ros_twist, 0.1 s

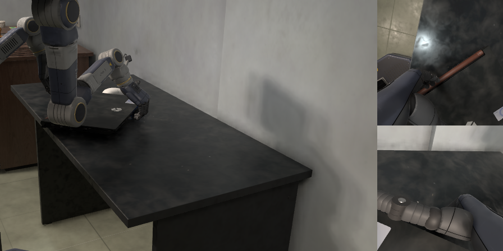R 468 -315 29, 26 18 -95, 2 -98 -18, 29, tips 120 4 50, 20 51 123, 5 45 120, -11 50 119, -26 62 108. L 438 -48 130, 20 -82 -54, -5 -55 83, 96, tips 15 12 123, 21 -105 124, 4 -106 125, -13 -107 122, -28 -104 102. Camera -1059 -835 582, 92 19 -34, 23 -97 5

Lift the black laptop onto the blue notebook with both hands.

right_twist: {linear: {x: 0.004, y: -0.073, z: 0.058}, angular: {x: 0.00, y: 0.00, z: 0.00}}
right_gripper: {position: 0.028}
right_thumb: {thumb_x: 0.000, thumb_y: 0.000, thumb_z: 0.000}
right_index: {index_x: 0.000, index_y: 0.000, index_z: 0.000}
right_middle: {middle_x: 0.000, middle_y: 0.000, middle_z: 0.000}
right_ring: {ring_x: 0.000, ring_y: 0.000, ring_z: 0.000}
right_little: {little_x: 0.000, little_y: 0.000, little_z: 0.000}
left_twist: {linear: {x: -0.033, y: 0.051, z: 0.069}, angular: {x: 0.00, y: 0.00, z: 0.00}}
left_gripper: {position: 0.096}
left_thumb: {thumb_x: 0.000, thumb_y: 0.000, thumb_z: 0.000}
left_index: {index_x: 0.000, index_y: 0.000, index_z: 0.000}
left_middle: {middle_x: 0.000, middle_y: 0.000, middle_z: 0.000}
left_ring: {ring_x: 0.000, ring_y: 0.000, ring_z: 0.000}
left_little: {little_x: 0.000, little_y: 0.000, little_z: 0.000}
